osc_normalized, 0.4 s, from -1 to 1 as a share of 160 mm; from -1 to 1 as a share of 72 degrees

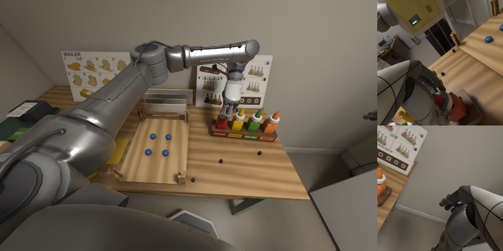R 539 -440 247, 0 0 -100, 100 0 0, 104, tips 9 -10 133, 25 112 135, 6 113 135, -11 113 131. L 593 11 130, 0 1 -100, 98 20 0, 38, tips 14 -21 134, 26 -74 135, 6 -76 135, -11 -47 60. Base. Camera 130 23 534, 62 22 -75, 33 -94 0

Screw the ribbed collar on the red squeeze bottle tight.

[-0.001, 0.002, 0.001, 0.000, 0.000, 0.000, -1.00, 0.000, 0.000, 0.000, 0.000, 0.000, 0.000, 0.000, 0.000, 0.000, 0.000, 0.000, 0.000, -0.004, 0.003, 0.001, 0.001, -0.001, 0.563, 0.12, -0.002, 0.014, 0.002, 0.000, -0.027, 0.000, 0.000, -0.023, 0.000, 0.000, 0.000, 0.000, 0.000, 0.000, 0.000]
